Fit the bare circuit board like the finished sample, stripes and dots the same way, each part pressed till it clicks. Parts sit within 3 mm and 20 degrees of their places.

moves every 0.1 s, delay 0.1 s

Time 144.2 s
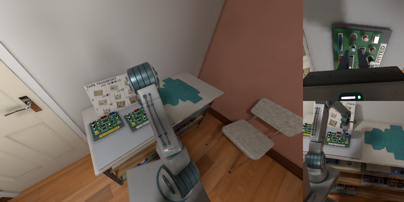C544 R484665396499600500569500427021e491548329

R500500500
hold
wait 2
R500506500
R500512500
R500513500
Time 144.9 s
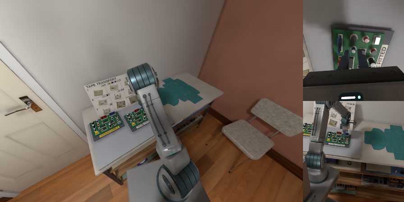C544 R484668396499600500568500427021e491550331

R500510500
R500506500
R500504500
hold
hold
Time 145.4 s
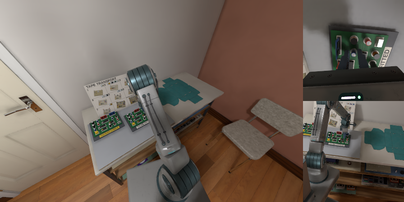C544 R483671396499600500568500427021e490552333

R500500500500500500479
hold
hold
hold
R500500500500499500500
R500500500500496500500
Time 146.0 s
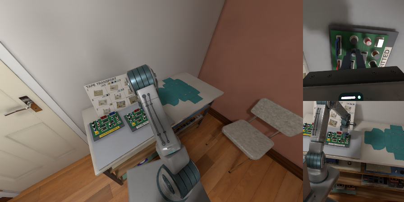C544 R483671396499600500569500427011e490552333

R500500500500492500500
R500500500500489500500
R500500500500488500500
R500500500500491500500
hold
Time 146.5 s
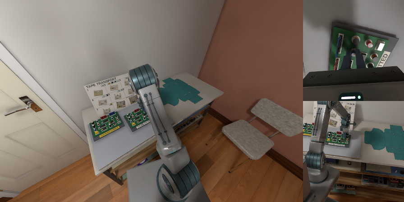C544 R483671396499600500579500439011e492551333

hold
R500500500500494500500
R500500500500487500500
R500500500500483500500
R500500500500483500500
